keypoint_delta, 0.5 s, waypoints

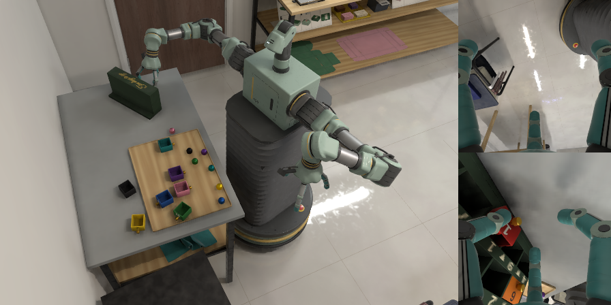R -395 1413 1559, -17 93 -34, 98 19 4, 67, tips 0 -42 147, 36 21 147, -36 21 147. L 263 1157 755, 0 100 0, -62 0 78, 142, tips 0 82 147, 71 -41 147, -71 -41 147. Base. Camera 1467, 1 79 62, 100 -1 0

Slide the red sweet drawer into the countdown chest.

R497500478507501499498499500t500500499i501501500m500501500 L500500499 B500500501
